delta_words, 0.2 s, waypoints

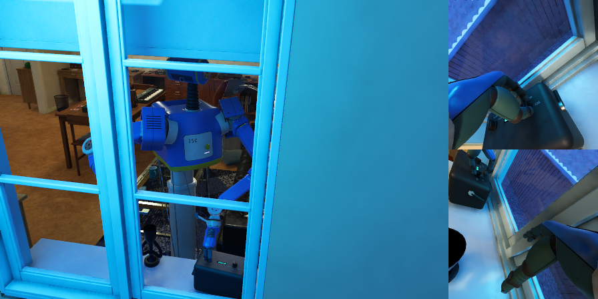R -388 982 1212, 0 100 0, 49 0 -87, 96, tips 15 -12 123, 21 106 124, 4 106 125. L -35 1032 1184, 0 100 -1, 7 1 100, 11, tips 16 -33 124, 21 -57 124, 4 -61 125. Camera 1202, 1 39 92, 100 -4 0

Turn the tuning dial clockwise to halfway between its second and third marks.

R right 0 tipaway 0 L right 2 up 1 tipaway 0 close 1t500501500i500499500m500500500
